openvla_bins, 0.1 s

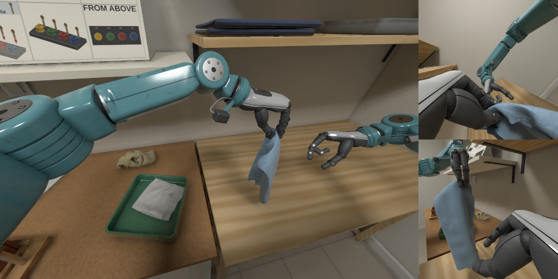R 340 65 437, -59 81 8, -73 -57 37, 16, tips 15 24 125, 16 68 125, 6 44 74. L 171 -16 360, 40 71 58, -92 34 22, 0, tips 16 -38 126, 21 -53 126, 5 -49 126. Base. Head -12 38. Camera 552, 0 -79 -62

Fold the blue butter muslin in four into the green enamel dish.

127 131 132 121 131 133 44 128 128 128 128 128 128 128 128 128 127 128 124 128 129 130 0 128 128 128 128 128 128 128 128 128 128 128 128 128 128
